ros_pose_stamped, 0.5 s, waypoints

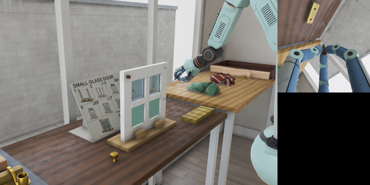R 582 -54 237, 81 3 -59, 58 14 80, 8, tips 0 -12 146, 11 7 146, -10 6 146. Base. Camera -351 883 525, 78 -56 -28, -58 -81 1
pose: {position: {x: 0.5815, y: -0.0542, z: 0.2369}, orientation: {x: 0.580, y: 0.678, z: 0.308, w: 0.331}}
gripper: {position: 0.0081}
thumb: {thumb_x: 0.0000, thumb_y: -0.0116, thumb_z: 0.1460}
index: {index_x: 0.0112, index_y: 0.0065, index_z: 0.1462}
middle: {middle_x: -0.0102, middle_y: 0.0057, middle_z: 0.1463}
base: {forward: 0.0000, left: 0.0000, turn_left: 0.000}

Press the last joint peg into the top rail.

pose: {position: {x: 0.5820, y: -0.0542, z: 0.2368}, orientation: {x: 0.580, y: 0.678, z: 0.307, w: 0.331}}
gripper: {position: 0.0000}
thumb: {thumb_x: 0.0000, thumb_y: 0.0025, thumb_z: 0.1387}
index: {index_x: -0.0072, index_y: -0.0041, index_z: 0.1339}
middle: {middle_x: 0.0082, middle_y: -0.0047, middle_z: 0.1340}
base: {forward: -0.0853, left: 0.0344, turn_left: 0.002}
